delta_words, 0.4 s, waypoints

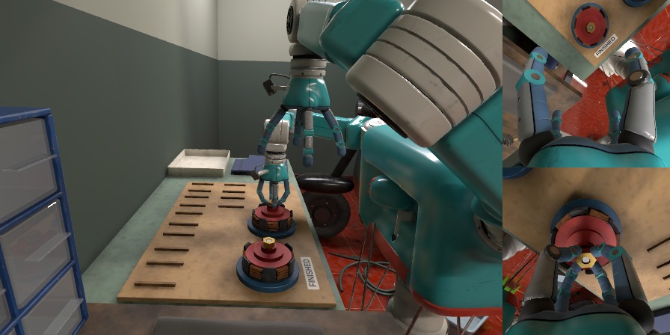R 74 367 811, 0 100 0, -5 0 100, 21, tips 0 -18 122, 16 0 122, 0 17 123, -16 0 122. L 96 131 525, 0 100 0, 3 0 100, 126, tips 0 73 123, 73 0 123, 0 -73 123, -73 0 123. Base. Camera 1223, 1 31 95, 100 -2 0

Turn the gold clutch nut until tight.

R up 3 away 1 ccw 5 close 1t500499500i501500500m500501500r499500500 L right 0 tipaway 0 B500500500
